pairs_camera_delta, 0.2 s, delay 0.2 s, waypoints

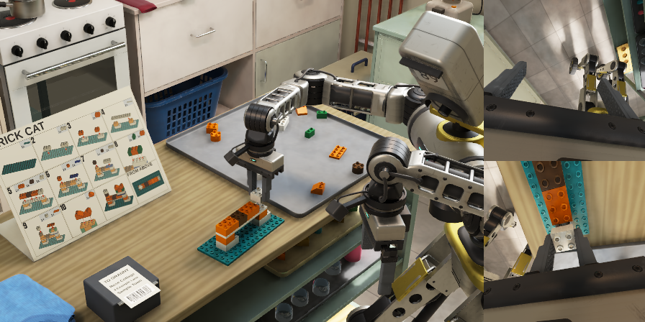R 43 78 1763, 1 85 53, -78 -33 54, 30. L 230 178 1237, 0 85 52, -9 -52 85, 110. Base. Camera 1081, 0 -85 -52

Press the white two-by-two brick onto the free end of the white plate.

R: position x=-1 y=+16 z=+9 grip=-30 | L: position x=+0 y=+0 z=+0 | base forward=-1 left=+0 turn_left=+0.0
